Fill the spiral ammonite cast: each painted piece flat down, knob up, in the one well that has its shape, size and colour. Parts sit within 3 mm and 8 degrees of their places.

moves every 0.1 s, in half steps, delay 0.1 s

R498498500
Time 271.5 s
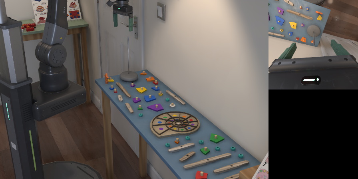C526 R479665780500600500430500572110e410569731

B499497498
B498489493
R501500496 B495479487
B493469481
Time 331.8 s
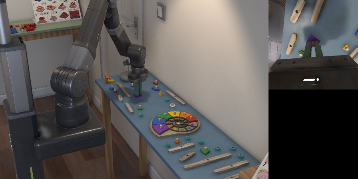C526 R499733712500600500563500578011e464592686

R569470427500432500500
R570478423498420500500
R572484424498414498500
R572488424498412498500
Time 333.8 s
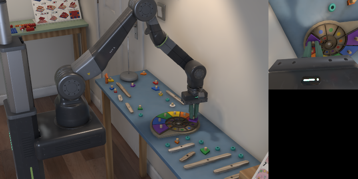C526 R561732648500600500404500473011e503601648

hold
hold
R498498502
hold
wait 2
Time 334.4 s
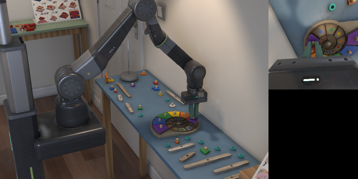C526 R561732648501600500404501473011e503601648

R498502500
R498506500
R498508500
R498510502
R498510502500498502500
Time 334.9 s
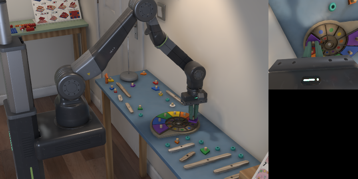C526 R561733648501600500404501473011e503602648

R498510500
R498510500500500500500
R498508500
R498508500
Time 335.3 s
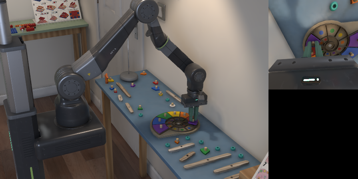C526 R561736648500600500404500473011e505604649

R498510500
R498508500500500500510
R498502500500500500508
hold
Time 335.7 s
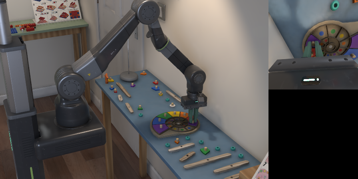C526 R561738648500600500404500473011e506605649

hold
hold
hold
hold
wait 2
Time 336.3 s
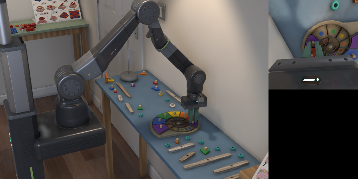C526 R561738648500600500404500473019e506605649

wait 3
R498482500
R496462501
R480454511500504498500
R462458527500510498507
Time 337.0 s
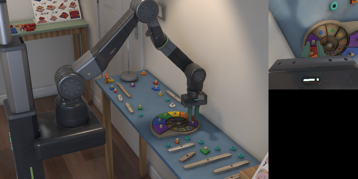C526 R561734648500600500404500473019e504603649

R447464559500516500500
R440470588500520500500
R442478605500524500500
R445484609500528502500
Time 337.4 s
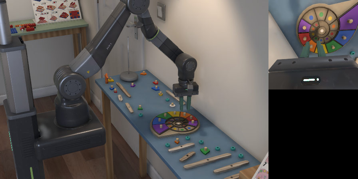C526 R551726661501600500401501484026e494595654

R449490610502530502500
R453494610502532500500
R455498611500532500500
R457500613500532500500
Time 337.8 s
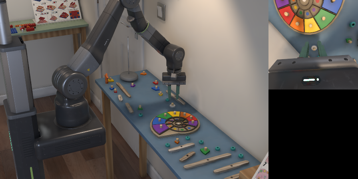C526 R540724685500600500400500506026e485593667

R459502613502532500500
R461504614502530500500
R463508614502530500500
R467512614502532500500
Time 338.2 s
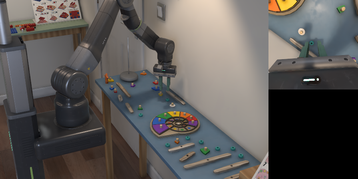C526 R531725710500600499405501530026e479596680

R471516613502532500500
R473520611502530500500
R482522596502526500500
R491522575500520500500
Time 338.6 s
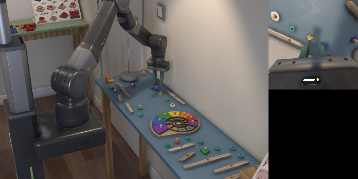C526 R525729736500600500414500552026e474605693

R499520550502514500500
R502516531502510500500
R500506514
hold
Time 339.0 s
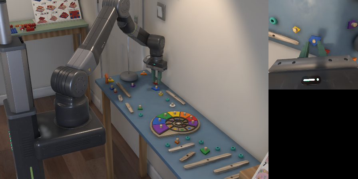C526 R524733748500600500421500562026e474613701

R500498498
hold
hold
hold
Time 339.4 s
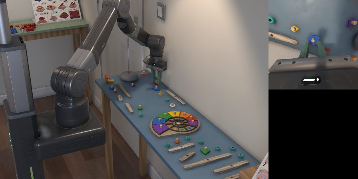C526 R524734749500600500422500562026e474613701

hold
R499496496
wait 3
R500512498
R500524500
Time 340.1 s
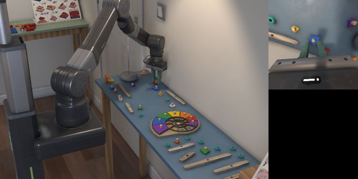C526 R524733749500600500422500562026e474613701

R500528500
R500526500
R500520498
R500512498
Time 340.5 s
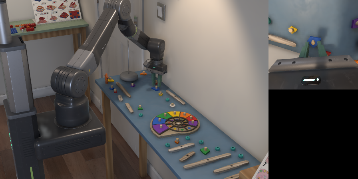C526 R525739749500600500422500562026e476617703

hold
hold
R498498498500500500474
hold
hold
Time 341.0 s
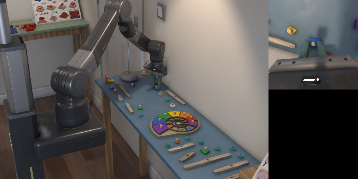C526 R525741749500600500422500562026e476618704

hold
hold
hold
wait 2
R498482498
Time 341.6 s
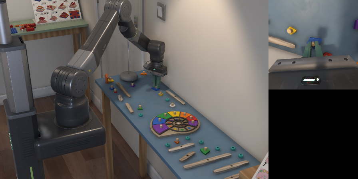C526 R525741749500600500422500562011e476618704

R501464494500502500500
R505452481500512500500
R509450463500524500500
R518452434500536500500
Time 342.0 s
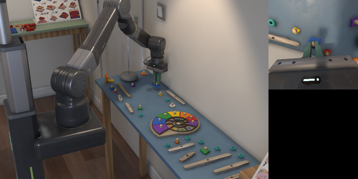C526 R525734747500600500426500567011e475614701

R526458407500548500500
R530468393500564500500
R530476389500574500500
R530484389500578500500
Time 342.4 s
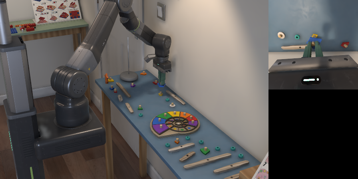C526 R531726727500600500459500591011e477603689

R530488389500578500500
R530490389500578500500
R531492387500578500500
R531496387498578500500
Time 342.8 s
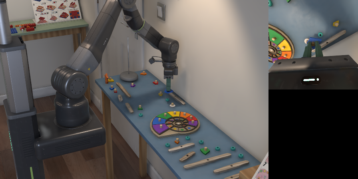C526 R538724702500600501518499598011e482596676

R530498389498578500500
R532502390500578500500
R532504390500578500500
R530506389500578500500
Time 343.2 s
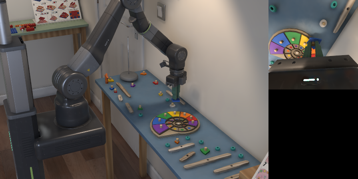C526 R545724678500600501570500571011e487594664

R530510391500578500500
R530514391498578500500
R530518395498576500500
R525520411498566500500
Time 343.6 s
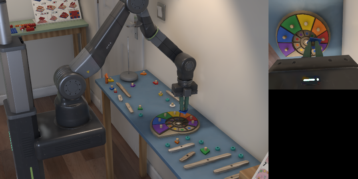C526 R552727654500600501598500519011e494594652

R519522428500552500500
R513520451500538498500
R507516469498524498500
R502508486498512500500
